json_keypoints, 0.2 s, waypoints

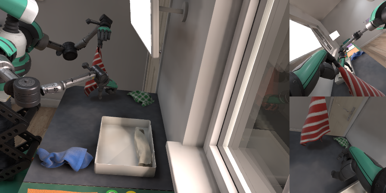R 552 -70 135, -12 23 -97, 61 78 10, 27, tips 15 17 124, 15 76 126, 7 44 74, -10 40 66, -21 39 59. L 496 120 338, 0 -57 -82, -2 82 -57, 0, tips 8 -43 122, 18 -47 122, 7 -45 63, -10 -43 56, -22 -42 51. Base. Camera 620 -1410 808, 10 89 -44, 99 -4 13
{"right": {"points": [567.0, -96.5, 251.3, 537.7, -88.1, 132.8, 566.7, -50.9, 137.8], "thumb": [14.6, 17.5, 124.3], "index": [15.1, 76.2, 125.6], "middle": [6.6, 43.6, 73.9], "ring": [-9.7, 40.0, 66.0], "little": [-21.3, 39.0, 59.4]}, "left": {"points": [496.0, 188.6, 436.9, 496.3, 128.1, 332.7, 496.7, 111.7, 344.2], "thumb": [7.8, -42.6, 121.8], "index": [18.3, -46.7, 122.2], "middle": [6.5, -44.8, 62.8], "ring": [-10.0, -43.2, 55.9], "little": [-21.9, -42.0, 50.7]}, "base": [0.0, 0.0, 0.000]}

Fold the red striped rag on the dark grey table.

{"right": {"points": [573.1, -84.3, 258.1, 542.1, -81.4, 139.7, 566.4, -40.9, 143.9], "thumb": [14.8, 17.4, 124.3], "index": [15.1, 76.3, 125.6], "middle": [6.5, 43.6, 73.3], "ring": [-9.7, 40.0, 65.8], "little": [-21.2, 39.0, 59.5]}, "left": {"points": [487.6, 189.3, 437.0, 485.3, 128.0, 333.3, 485.2, 111.7, 344.9], "thumb": [17.5, -57.1, 116.4], "index": [20.2, -35.4, 116.7], "middle": [6.5, -44.5, 63.4], "ring": [-10.3, -42.6, 56.2], "little": [-21.3, -41.3, 51.2]}, "base": [0.0, 0.1, 0.000]}
